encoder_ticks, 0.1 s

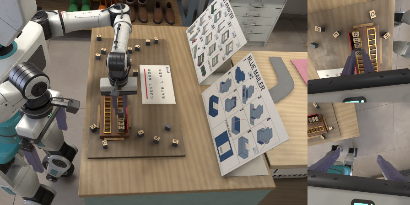R joints 142 50 -103 112 -49 103 -116, 328 -212 1177, 0 0 -100, 0 -100 0, 128. L joints 92 35 -85 111 91 -95 6, 417 119 971, 5 1 -100, -94 -33 -5, 21. Torso joints 365. Base. Camera 639 -565 1893, -9 64 -76, 96 25 10
3663,2614,880,3326,1493,3218,724,128,3097,2447,1081,3315,3083,968,2114,21,365,0,0,2048

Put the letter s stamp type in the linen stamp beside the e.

3663,2614,880,3326,1493,3218,724,128,3079,2449,1071,3319,3062,982,2115,17,365,0,0,2048
